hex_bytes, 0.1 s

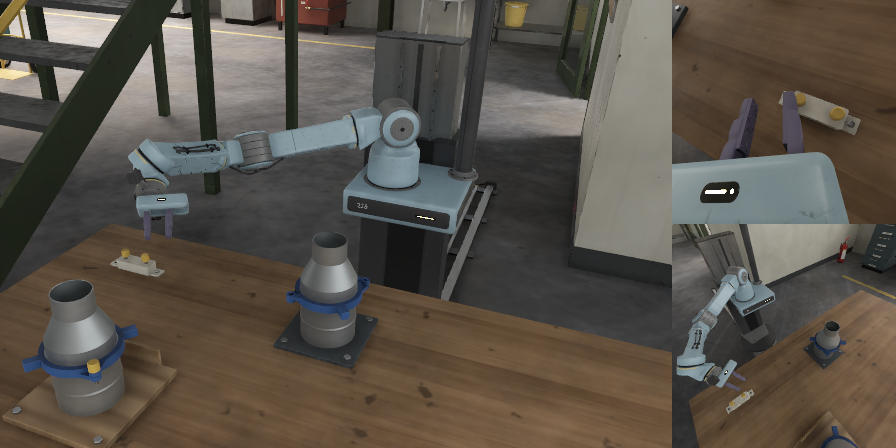R -372 625 1141, 16 51 -85, -98 2 -18, 30. Camera 706, 1 46 89, 100 -3 0

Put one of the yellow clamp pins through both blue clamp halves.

7AB85E7F4800800800950
